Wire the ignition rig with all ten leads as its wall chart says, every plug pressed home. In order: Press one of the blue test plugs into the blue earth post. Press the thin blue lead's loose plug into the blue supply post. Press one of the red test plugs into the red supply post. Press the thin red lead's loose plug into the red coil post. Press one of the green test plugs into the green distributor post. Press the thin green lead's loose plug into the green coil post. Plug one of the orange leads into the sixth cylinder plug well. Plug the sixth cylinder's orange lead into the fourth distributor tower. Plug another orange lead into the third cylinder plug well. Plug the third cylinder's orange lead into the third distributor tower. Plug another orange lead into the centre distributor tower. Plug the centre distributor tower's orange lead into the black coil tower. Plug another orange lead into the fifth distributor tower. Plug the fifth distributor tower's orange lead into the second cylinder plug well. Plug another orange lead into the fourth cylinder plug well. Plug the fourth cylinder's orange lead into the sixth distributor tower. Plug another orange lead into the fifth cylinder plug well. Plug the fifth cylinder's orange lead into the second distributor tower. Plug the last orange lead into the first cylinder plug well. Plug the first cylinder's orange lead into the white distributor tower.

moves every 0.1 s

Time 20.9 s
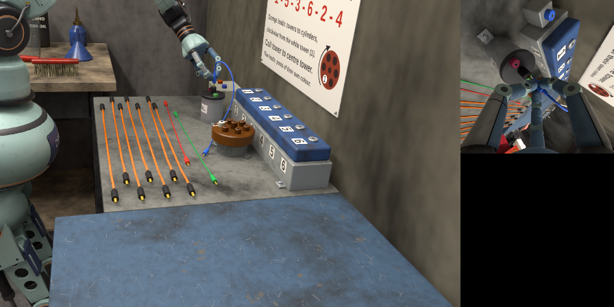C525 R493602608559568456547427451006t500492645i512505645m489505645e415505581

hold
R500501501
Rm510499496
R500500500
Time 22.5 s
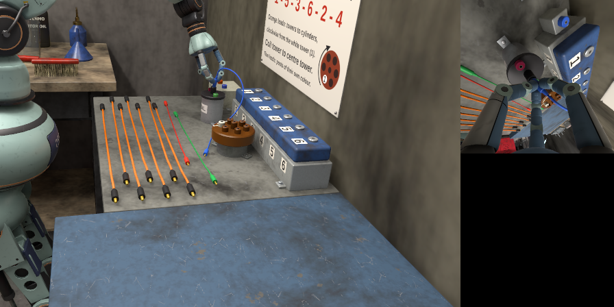C525 R494605607540586469562450439006t500493644i512505646m489504646e420502573

R505499496512500516500
R505499496511500515500t500501499i494498497m507498497
R504500498507500509500i498499499m502500499
R502501499t500499500i501501500m499501500
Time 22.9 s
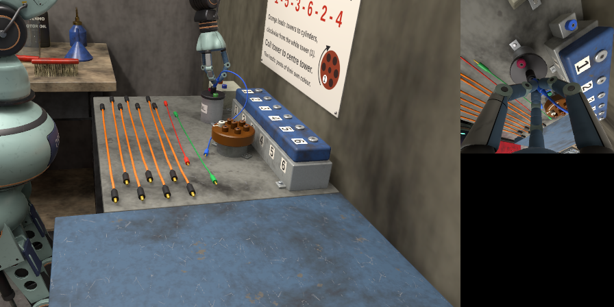C525 R496604606521597484570474433006t500492644i511504645m488504646e424501567

R502502499t500498500i502502500m498502500
R504502497m499501500
hold
Rt500496502i498501501m500504501
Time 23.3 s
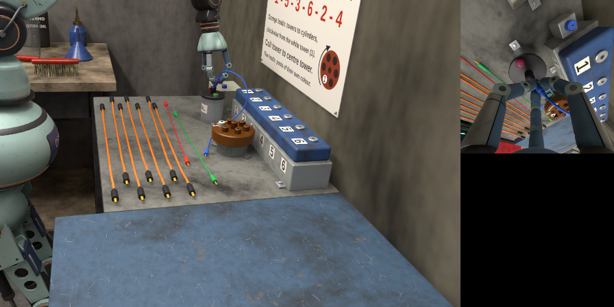C525 R497604606519597485570476433010t500490644i513506645m486504645e425502566

R501500499t500496502
Ri498500501
R500500500t500498501i500501500m502500500
R498500501t500503499i496499498m506497497
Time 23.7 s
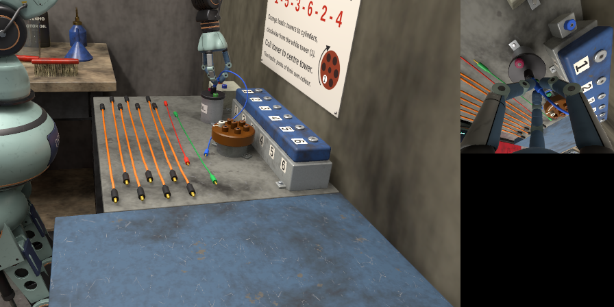C525 R497604606519597485570476433012t500488645i512506646m486507646e425501566

R497500501t500506498i492497496m509494495
R497499502t500506497
Ri492497496
Rm508495496
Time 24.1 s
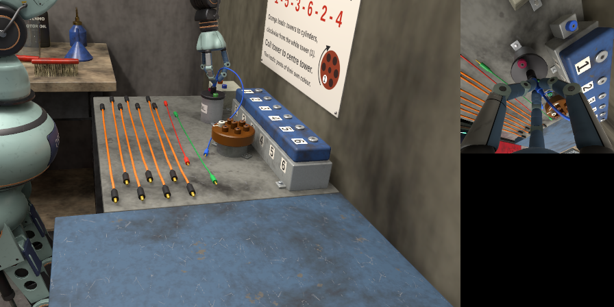C525 R496604606520597485570476433009t500490645i511505645m488506645e424501567

Rt500504498
hold
hold
R500493500
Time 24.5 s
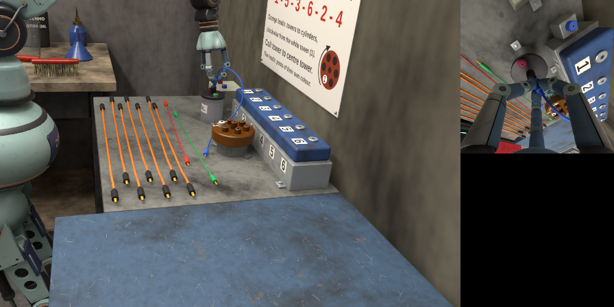C525 R496604607520597485570475433008t500490645i511505645m487505645e424501567

R500485500499499499500
R500474501498499498500
R502467504498500497500
R509474513496500495500
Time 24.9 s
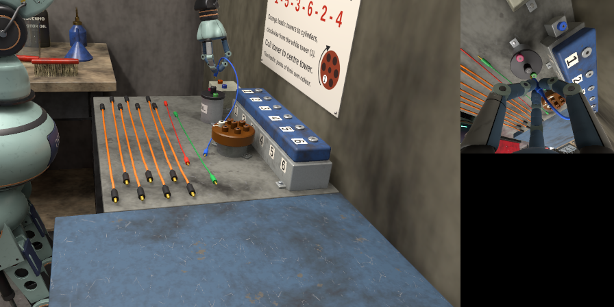C525 R496593607522596483570472434008t500490645i511505645m487505645e421498566

R518488524494499493500
R526507533494498493500
R530522536494498492500
R532530534494499492500
